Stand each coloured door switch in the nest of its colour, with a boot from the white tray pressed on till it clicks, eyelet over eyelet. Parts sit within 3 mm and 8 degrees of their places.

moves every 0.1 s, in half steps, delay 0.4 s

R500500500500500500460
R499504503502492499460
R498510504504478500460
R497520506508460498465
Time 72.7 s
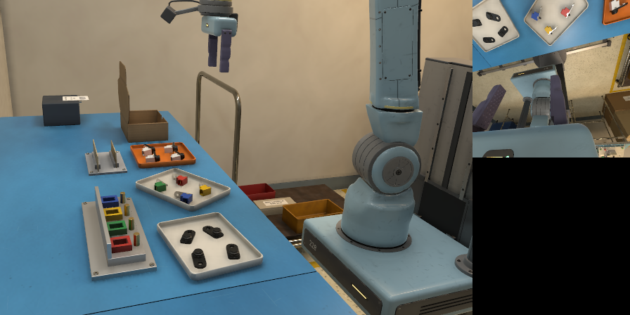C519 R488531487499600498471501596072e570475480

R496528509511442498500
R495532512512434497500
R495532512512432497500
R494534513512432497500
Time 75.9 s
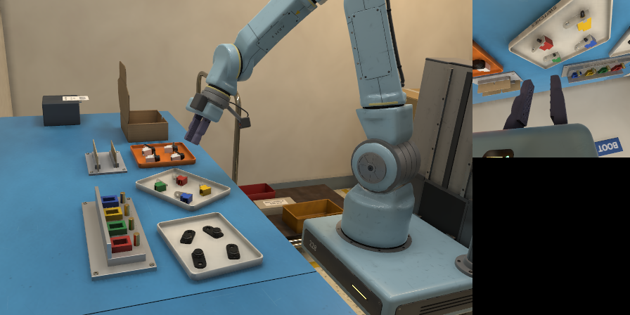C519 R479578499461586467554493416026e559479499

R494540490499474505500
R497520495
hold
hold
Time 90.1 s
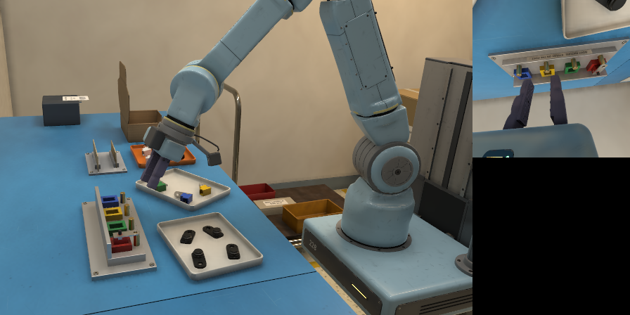C519 R462583450460589477547499412026e542483476

R514508591497488506500
R506520566497488506500
R495534531495488507500
R492528507497492506500
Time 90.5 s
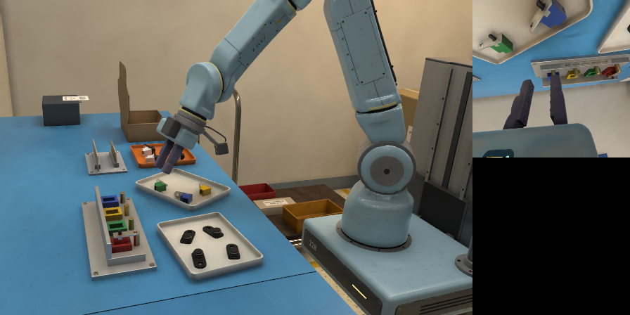C519 R466584469458586473553499415026e546482489

R497510502
hold
hold
R491516493
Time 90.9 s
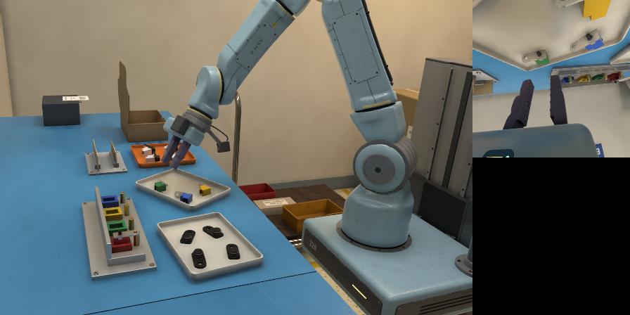C519 R467588486456583465561499421026e545485501

R485528486
R485530486
R489522490
R489518493
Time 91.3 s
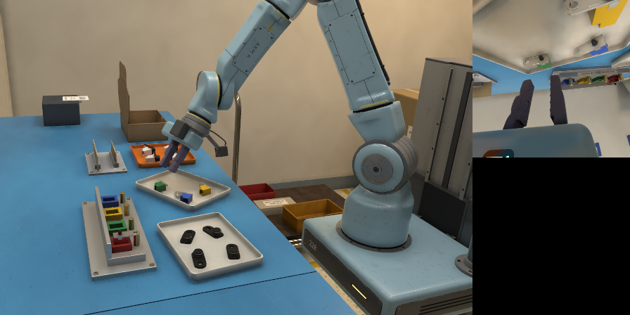C519 R467589486455582464562500422026e544486503

R490518494500500500489
R494510497
R497504499
hold
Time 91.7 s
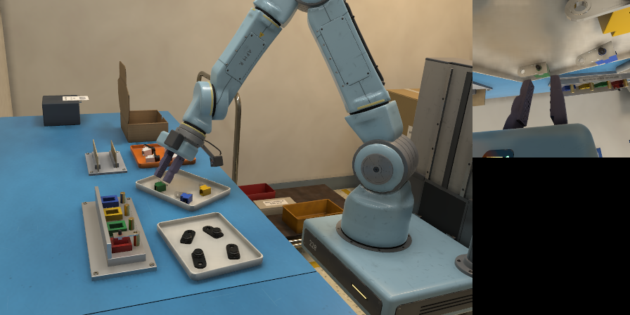C519 R464595483455582464562500422026e538489506

R500498500
R500484500499504494493
R501472502496512486504
R501476502493520476500
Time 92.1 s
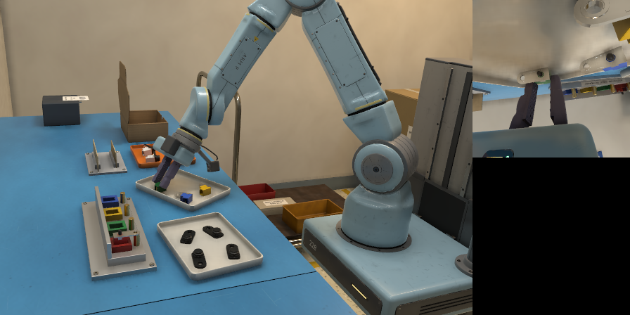C519 R463598483455582464562500422020e535491508

R501486506490528467500
R499492505488534460500
R497498506487540454500
R495502507485544446500
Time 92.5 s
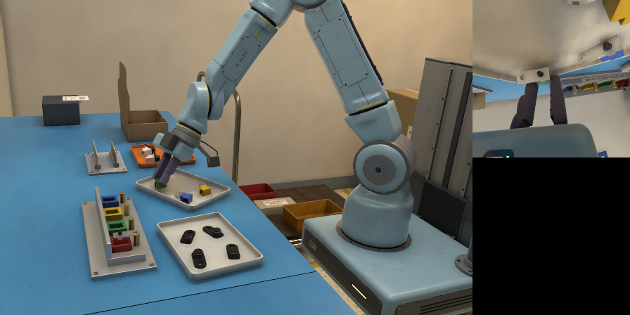C519 R463595483457583465560497420020e537489502

R495502507483546443500
R497502506484546445500
R496502505484546445500
R495502503483546443500
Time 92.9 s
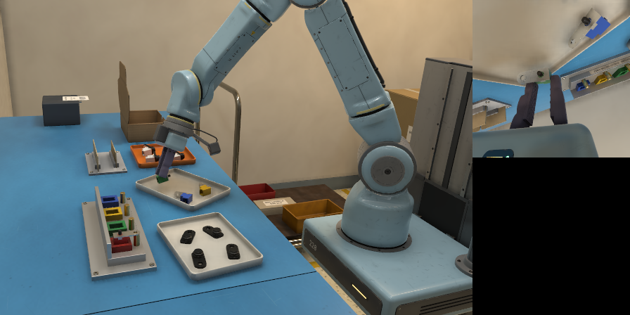C519 R463592484474590466532475409020e533489491

R495502503484548445500
R495502503484548445500
R492502502483546443500
R490502503481546444500
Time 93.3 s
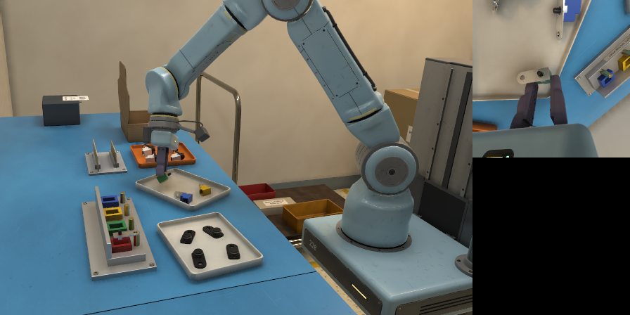C519 R462593486501591459484460410020e523495488

R492504502482546446500
R492506502483544447500
R492514502485542451500
R494520501487536459500
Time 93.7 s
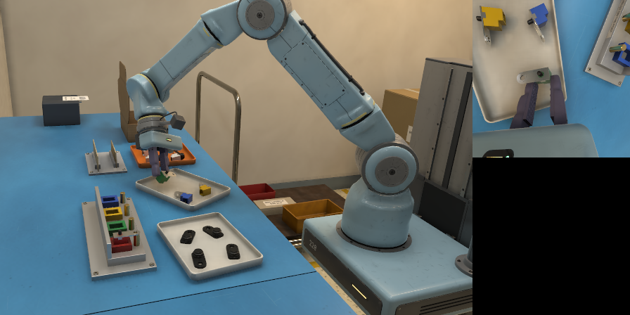C519 R460593486521581444438467429020e512504490

R497514499493520476500
R500506500498506492500
R500500500
R500500500
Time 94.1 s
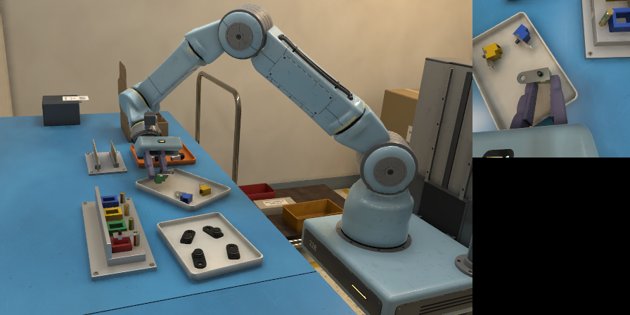C519 R458595487527563427409492459020e504514495

hold
R500504500
R500510500
R500512500
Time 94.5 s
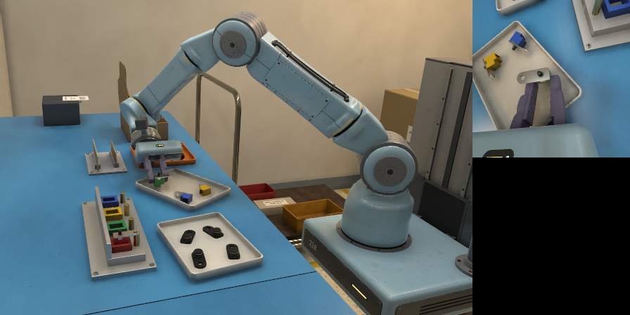C519 R458597487527557423406501467020e502517496

R500510500500500500510
R500506500500500500506
hold
hold
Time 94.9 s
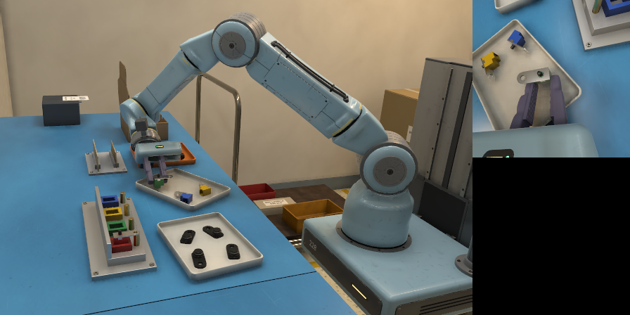C519 R458598487527557423406501467020e502518496

hold
R497498502
R492496507
R490490518
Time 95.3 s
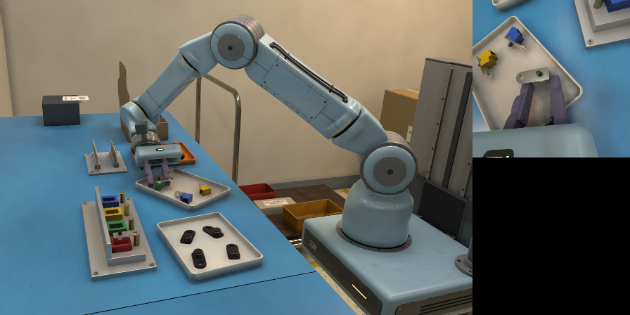C519 R458599487527557423406501467026e501519496

R492482526502496503496
R498474517509482520500
R508470502516466535500
R515474494520456542500
R515484494521456543500
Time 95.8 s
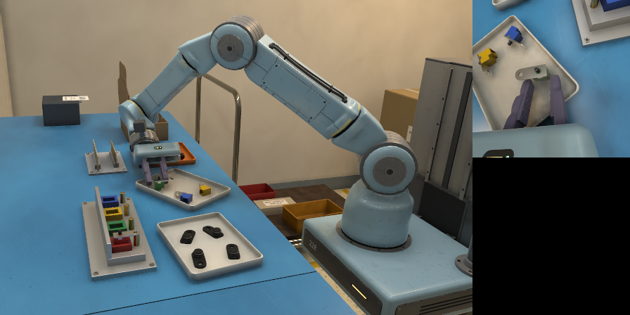C519 R457598488527557423406500467026e501519498

R515490494522456545500
R515490494522454545500
R515490494524454544500
R513490495524456544500
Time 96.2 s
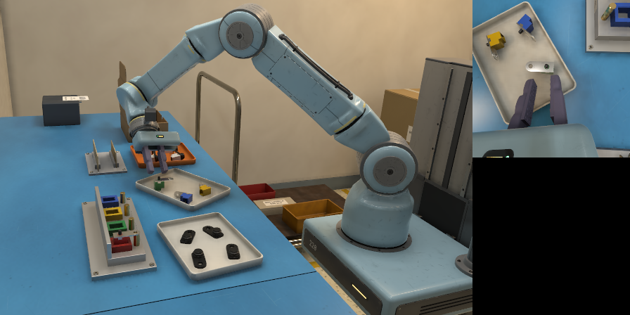C519 R458592490529571436417485446022e506512495

R512490493522456545500
R512490493522456545500
R511490491522456545500
R509492492522456545500
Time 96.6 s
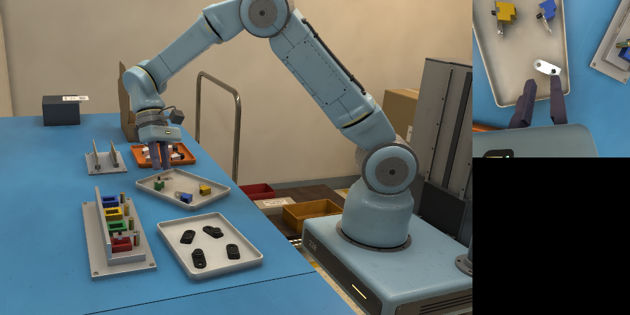C519 R461590489522587455444473422022e516500488

R507494491523454547500
R505498493523456542500
R500512493520464537500
R494524494515472530500
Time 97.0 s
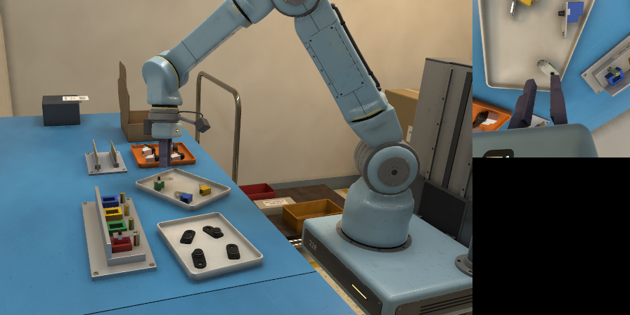C519 R464588487498597476489476403022e529490483

R495518499509484516500
hold
hold
R499502498
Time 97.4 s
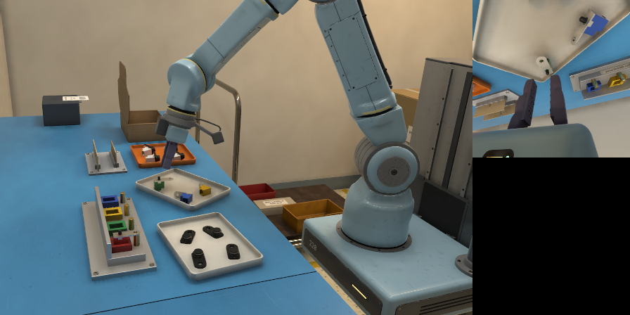C519 R465588485473595487526495404022e539485483

R495514496
R493528495498502501500
R491530496
R492524498500500500500
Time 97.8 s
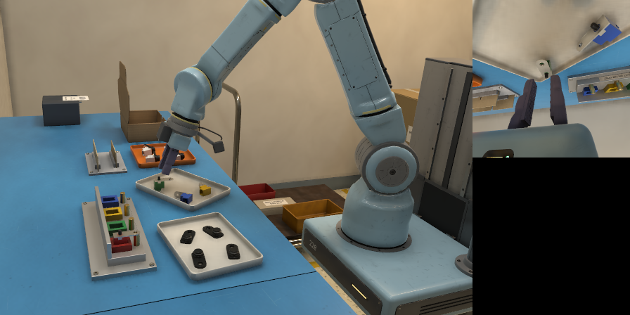C519 R464591485467594489533501406022e539485484

R494514501
hold
hold
R500498500500500500489
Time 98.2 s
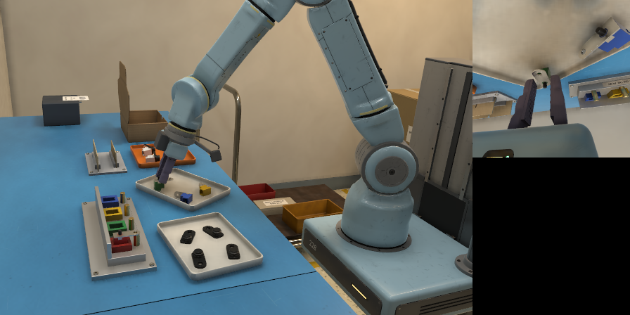C519 R462596484467594489532500405022e535487485

R500500500
hold
hold
R500500500500500500493
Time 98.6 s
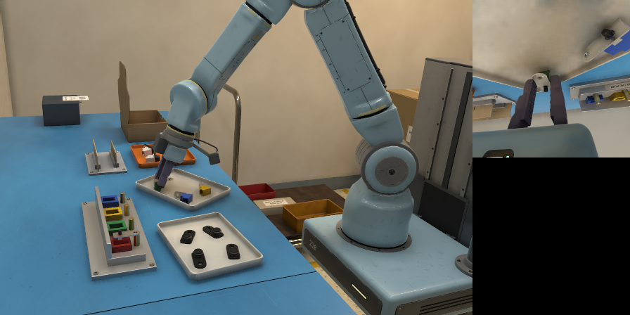C519 R462597484467594489532500405022e533488485

hold
R500498500
R500486500
R500470496
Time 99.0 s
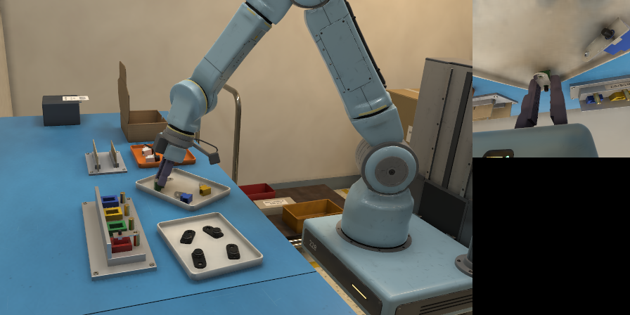C519 R462597485467594489532500405015e533488485

R499454478
R493450453
R488462424
R485478402
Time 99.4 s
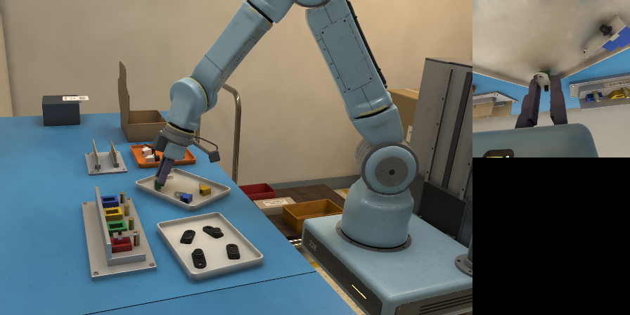C519 R462595484467594489532500405015e534487485

R482486395
R483486392
R485486391
R483486392e496512438
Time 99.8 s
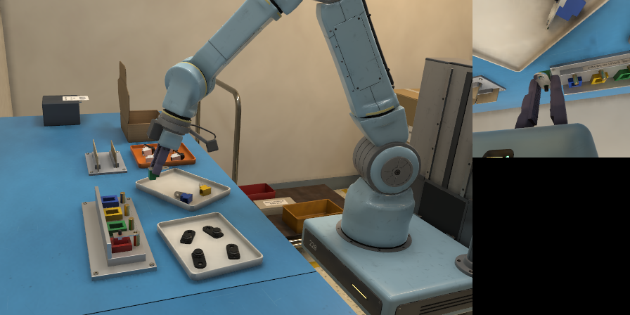C519 R460586472467594489532500405015e539485477

R482490395e493516437
R481496400e490520443
R480516431e480522458
R482532464e473522474
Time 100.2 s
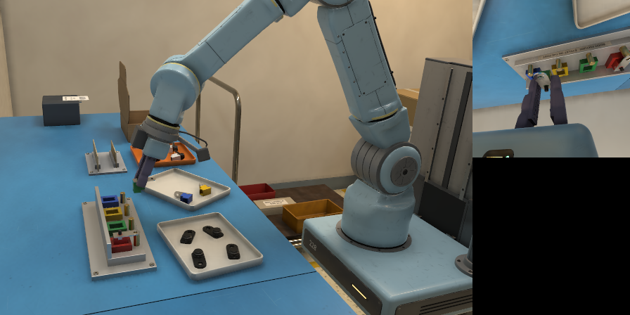C519 R456583448467594489532500405015e539486465

R487526486e480516489
Re494506497
R500500500
R500500500
